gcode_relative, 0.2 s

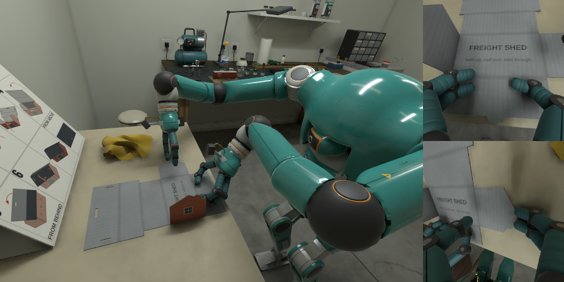R 585 -146 829, 0 45 -90, 0 -90 -45, 65, tips 0 -42 142, 12 40 142, -12 40 142. L 534 -10 810, 67 9 -74, 1 -99 -11, 52, tips 0 35 132, 12 -34 134, -12 -36 132. Base. Camera 672 379 1245, -32 -78 -54, -94 32 9

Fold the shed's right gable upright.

T1 G91 G1 X0.2 Y3.4 Z-0.6 A0.0 B0.0 C0.0 S66.2
T2 G91 G1 X-0.3 Y0.0 Z0.1 A0.0 B0.0 C0.0 S52.9
T2 M100 (thumb) 0.0 0.6 0.9
T2 M100 (middle) 0.0 0.9 0.9
